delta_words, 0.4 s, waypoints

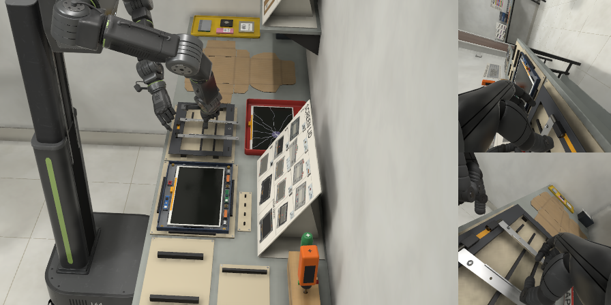R -56 1284 1706, 0 100 0, 4 0 100, 16, tips 14 19 91, 14 60 91, 5 36 62, -8 34 56, -18 33 50. L -178 1271 1692, 50 86 -3, 3 2 100, 36, tips 13 -6 105, 13 -73 106, 6 -37 62, -9 -34 55, -18 -33 50. Base. Camera 1340, 1 64 77, 100 -2 0

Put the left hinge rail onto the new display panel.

R right 0 close 1t500500500i500500500m500500500r499500500l500500500 L right 0 close 1t500500500i500500500m500500500r500500500l500500499 B512563501
